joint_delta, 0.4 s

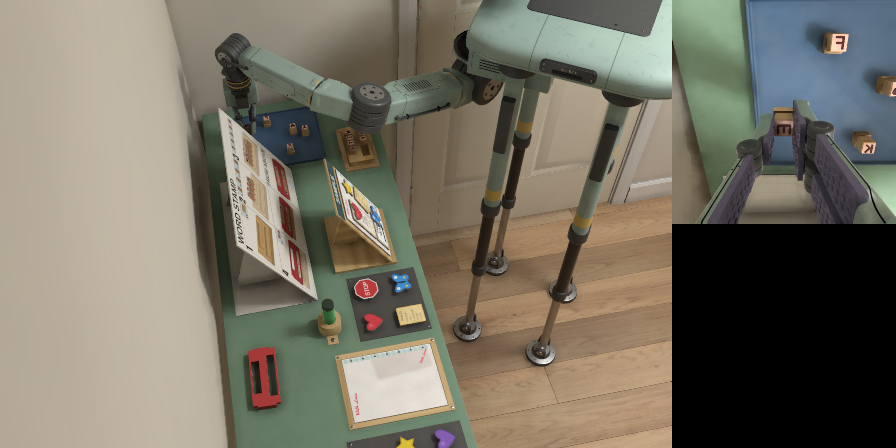R joints -67 105 87 71 76 97 49, 754 305 882, 1 0 -100, -82 -57 -1, 15. Torso joints 558. Base. Camera -168 1501 2316, 30 -54 -79, -90 -43 -5

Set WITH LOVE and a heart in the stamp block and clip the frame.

R330527430752443501400494 B500500500
